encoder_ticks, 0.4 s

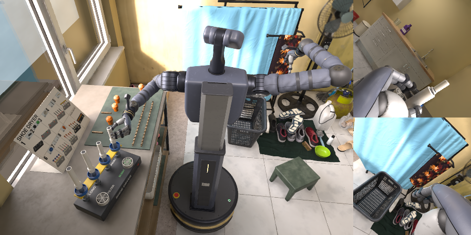R joints 36 117 -32 119 103 -50 16, 411 -460 300, 0 0 -100, 100 0 0, 96, tips 15 -12 123, 21 106 124, 4 106 125, -13 107 122, -28 104 102. L joints 55 18 129 136 -110 -16 150, -190 491 242, -76 65 0, 65 76 0, 17, tips 15 -30 124, 24 -62 125, 6 -63 125, -10 -42 56, -22 -41 51. Torso joints 687. Base. Camera -941 73 1113, 71 9 -70, 11 -99 -1
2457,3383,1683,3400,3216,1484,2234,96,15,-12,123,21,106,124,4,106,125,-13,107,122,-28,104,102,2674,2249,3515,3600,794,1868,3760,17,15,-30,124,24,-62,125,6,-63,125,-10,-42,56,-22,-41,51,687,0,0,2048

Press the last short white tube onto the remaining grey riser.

2457,3383,1683,3400,3216,1484,2234,96,15,-12,123,21,106,124,4,106,125,-13,107,122,-28,104,102,2667,2244,3520,3597,798,1863,3769,2,16,-43,120,22,-53,122,6,-57,123,-11,-42,56,-21,-41,52,687,0,0,2048
